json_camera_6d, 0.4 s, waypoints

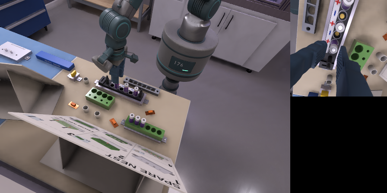R -128 -74 683, -14 60 78, -35 71 -61, 25. Base. Camera 605, 14 -60 -79
{"arm": {"position": [-0.128, -0.074, 0.683], "rotation": [0.924, 0.365, -0.112, -0.354, 0.709, -0.610], "gripper": 0.025}, "base": [0.000, 0.000, 0.000]}

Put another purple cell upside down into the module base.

{"arm": {"position": [-0.089, -0.051, 0.633], "rotation": [0.879, 0.475, 0.045, -0.355, 0.713, -0.604], "gripper": 0.029}, "base": [0.000, 0.000, 0.000]}
